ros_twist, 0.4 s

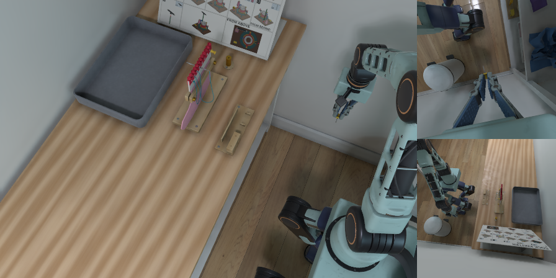R 182 -391 748, 0 0 -100, 100 2 0, 7. Base. Camera 262 346 1825, 22 -39 -89, -90 -44 -3

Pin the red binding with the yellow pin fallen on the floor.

twist: {linear: {x: 0.000, y: 0.000, z: 0.088}, angular: {x: 0.00, y: 0.00, z: 0.00}}
gripper: {position: 0.000}
cmd_vel: {linear: {x: 0.000, y: 0.000}, angular: {z: 0.000}}
